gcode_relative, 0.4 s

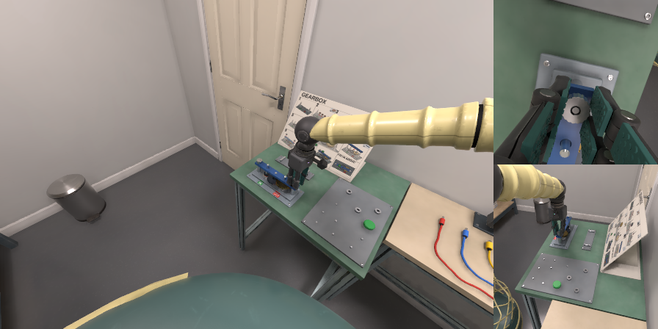R 614 206 94, 0 0 -100, -98 18 0, 22. Camera 115 51 641, 57 45 -69, 63 -78 0

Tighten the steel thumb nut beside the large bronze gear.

G91 G1 X0.1 Y-0.1 Z-0.3 A-0.2 B0.3 C-44.5 S0.3
